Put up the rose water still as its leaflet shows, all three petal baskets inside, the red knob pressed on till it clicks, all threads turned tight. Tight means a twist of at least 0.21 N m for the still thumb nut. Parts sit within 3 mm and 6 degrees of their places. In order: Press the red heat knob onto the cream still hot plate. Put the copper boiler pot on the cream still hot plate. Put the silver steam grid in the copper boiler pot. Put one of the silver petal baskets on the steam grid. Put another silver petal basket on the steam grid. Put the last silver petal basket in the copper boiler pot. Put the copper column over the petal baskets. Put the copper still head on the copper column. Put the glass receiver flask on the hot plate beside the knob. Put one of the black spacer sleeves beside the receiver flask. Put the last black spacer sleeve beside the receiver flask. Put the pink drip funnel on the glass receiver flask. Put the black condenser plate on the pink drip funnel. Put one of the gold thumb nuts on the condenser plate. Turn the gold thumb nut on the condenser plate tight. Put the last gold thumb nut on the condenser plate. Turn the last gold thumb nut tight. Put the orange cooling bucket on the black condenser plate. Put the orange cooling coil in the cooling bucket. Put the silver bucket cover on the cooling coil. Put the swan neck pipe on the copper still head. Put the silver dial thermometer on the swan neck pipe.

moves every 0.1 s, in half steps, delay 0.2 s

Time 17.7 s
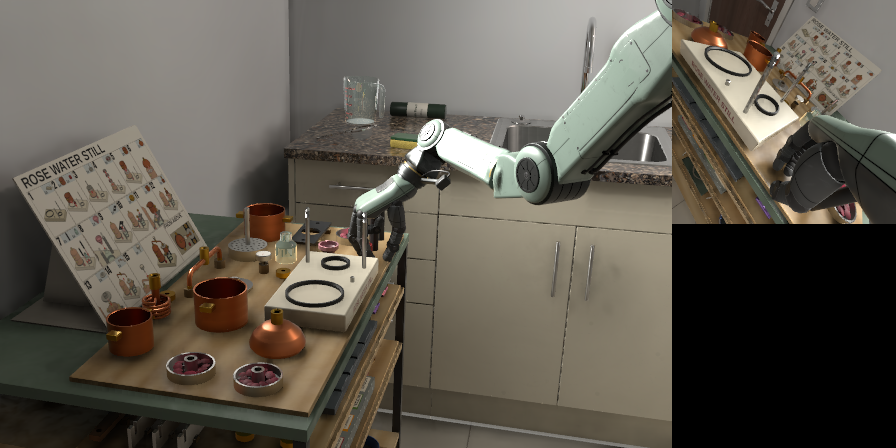C520 R522651642500600500400500491015t520536648i531569650m508572650r486548580e588587572

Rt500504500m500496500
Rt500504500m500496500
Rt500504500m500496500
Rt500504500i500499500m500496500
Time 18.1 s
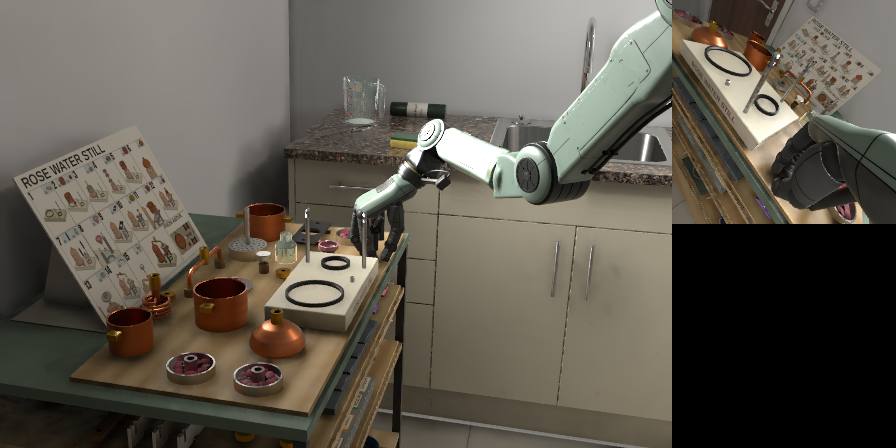C520 R522651642500600500400500491004t519541648i531563650m508567650r486548580e588587572

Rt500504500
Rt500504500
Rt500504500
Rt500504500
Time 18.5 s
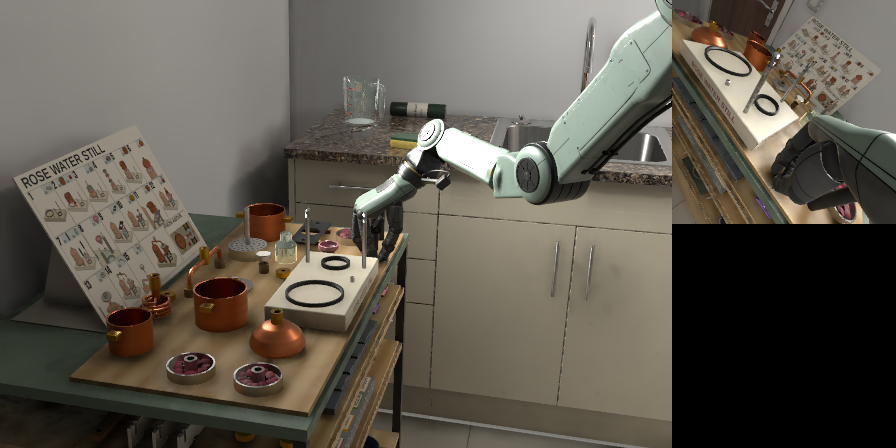C520 R522651642500600500400500491000t520546648i531562650m508562650r486548580e588587572

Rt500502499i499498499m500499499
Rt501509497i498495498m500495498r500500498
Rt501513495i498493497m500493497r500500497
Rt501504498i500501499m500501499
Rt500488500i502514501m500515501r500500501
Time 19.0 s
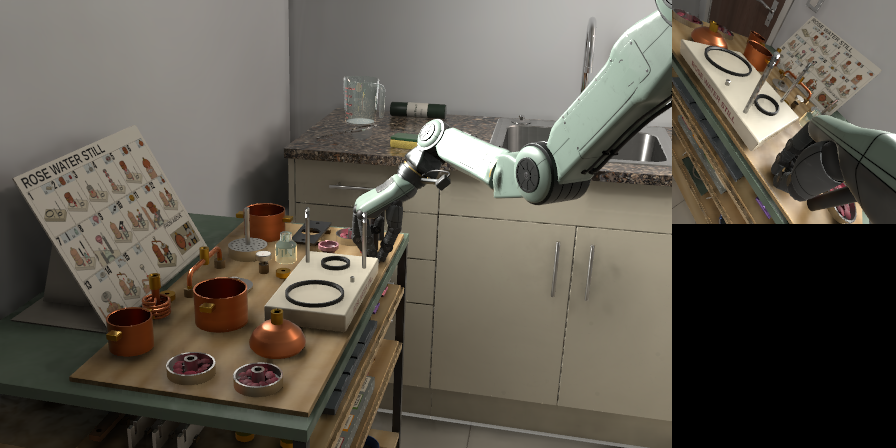C520 R522651642500600500400500491000t519549648i530561650m508561649r486548579e588587572

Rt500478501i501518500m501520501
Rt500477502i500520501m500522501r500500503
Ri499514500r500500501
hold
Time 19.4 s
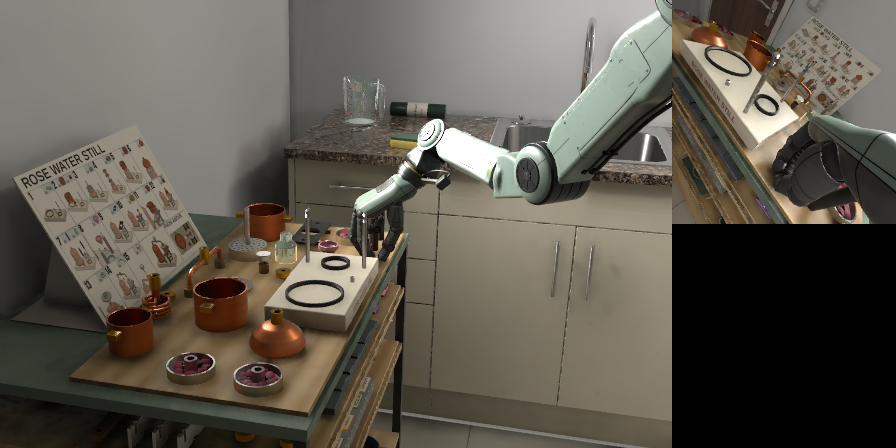C520 R522651642500600500400500491011t520541648i531571650m508572650r486548578e588587572

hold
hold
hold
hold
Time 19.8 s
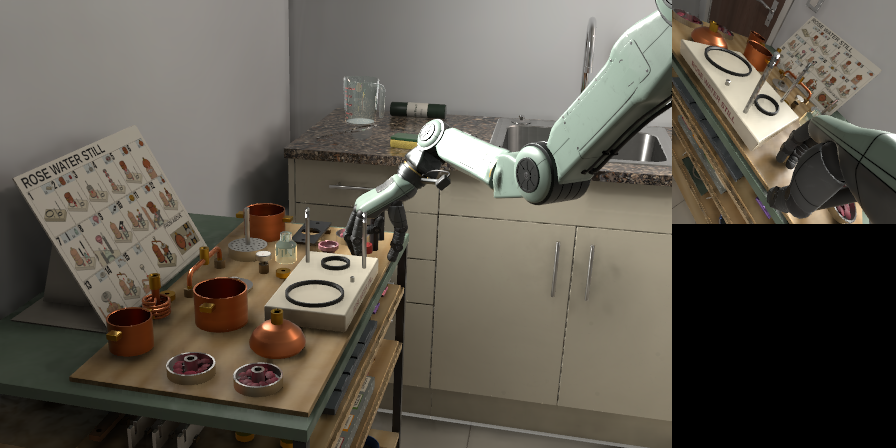C520 R522651642500600500400500491040t520526649i530585650m508586650r486548580e588587572

hold
R500492500
R500482500
R500474500
R500472500
R500478500
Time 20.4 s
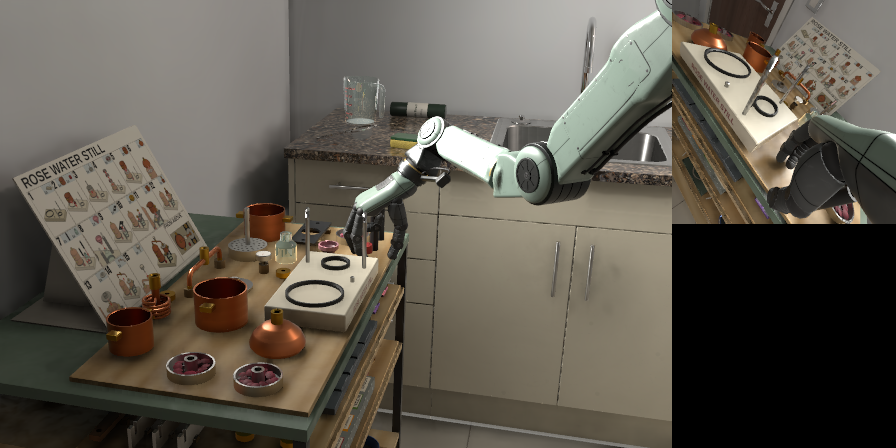C520 R522649642500600500400500491040t520526649i530585650m508586650r486548580e588587572

R500486500
R500492500
hold
hold
